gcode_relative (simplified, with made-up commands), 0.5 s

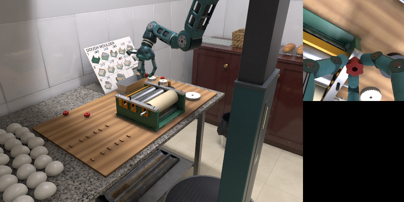R 462 -49 170, 1 0 -100, -6 -100 0, 24, tips 0 -18 152, 19 11 152, -18 11 151. Base. Camera -318 969 644, 53 -72 -44, -81 -58 -1

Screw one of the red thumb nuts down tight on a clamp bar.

G91 G1 X-3.5 Y-4.4 Z-2.2 A0.1 B0.2 C0.4 S8.9
